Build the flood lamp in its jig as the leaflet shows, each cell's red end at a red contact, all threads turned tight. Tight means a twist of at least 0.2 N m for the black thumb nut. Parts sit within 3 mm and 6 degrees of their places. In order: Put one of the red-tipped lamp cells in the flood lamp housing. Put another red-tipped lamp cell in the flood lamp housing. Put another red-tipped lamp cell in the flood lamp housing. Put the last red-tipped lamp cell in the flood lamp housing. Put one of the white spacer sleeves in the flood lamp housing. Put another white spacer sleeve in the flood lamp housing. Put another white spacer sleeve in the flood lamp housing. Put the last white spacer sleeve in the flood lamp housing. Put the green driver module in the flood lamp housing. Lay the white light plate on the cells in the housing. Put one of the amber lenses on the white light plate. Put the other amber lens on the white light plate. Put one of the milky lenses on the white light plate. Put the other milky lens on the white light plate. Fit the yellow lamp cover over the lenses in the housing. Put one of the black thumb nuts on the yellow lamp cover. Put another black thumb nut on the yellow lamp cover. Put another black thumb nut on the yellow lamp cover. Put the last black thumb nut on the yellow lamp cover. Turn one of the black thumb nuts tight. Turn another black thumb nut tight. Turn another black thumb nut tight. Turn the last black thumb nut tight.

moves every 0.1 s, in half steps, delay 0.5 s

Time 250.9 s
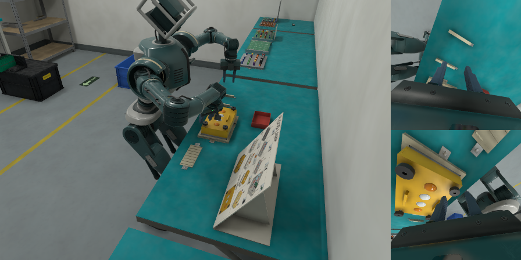C534 R517683536479591536414500449042e489621453 L556673625500600500600500503042e532627696

R503504497496418484500 L502508438498426500500
R502504498498418484500e521494520 L501508442500424500500
R502504500502418483500 L502506444500424502500
R504504501505416485500 L502506446500422502500
R504506501507416486500e501498504 L503506448500422500500
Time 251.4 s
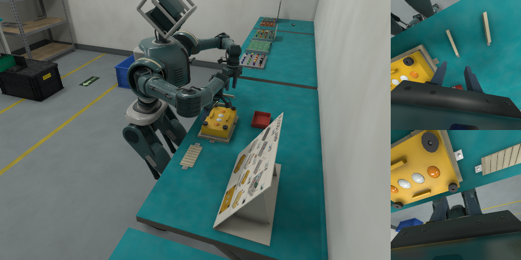C534 R517679535473596511464500407042e500616461 L557676607500600500577500564042e550632680

R504506501507418486500 L503508450500422500500
R505508503509426488500 L501508451500420500500
R503510503508436492500 L502508452500420502500e517504455
R500512502507454494500 L502508456500420502500
R500512502505468497500 L502510463500422500500
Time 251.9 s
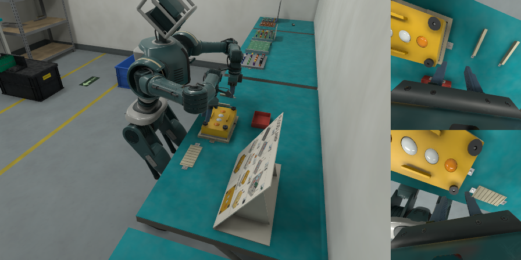C534 R517680534487599495539500408042e505616465 L557678591499600500517500598042e559635665

R500508500503482497500 L502512471500430500500
R500504500502490500500 L501512477500440500500
L501510487500456500500
L501508494500468500500
L500506498498482500500
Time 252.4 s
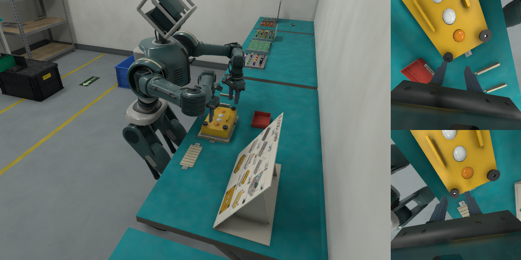C534 R518683535499600498586500449042e503617463 L558680578500600500447500585042e564637652

L500502498498490500500
L500500500500496500500
hold
hold
hold
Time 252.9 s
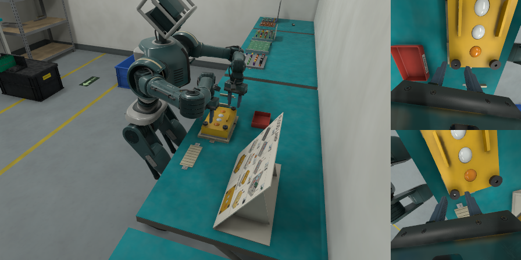C534 R518684535500600500590500457042e502619462 L558683573500600500413500549042e565639647

hold
Le502486502
Le505464505
Le507446503
L500500500e505446505
Le504446499
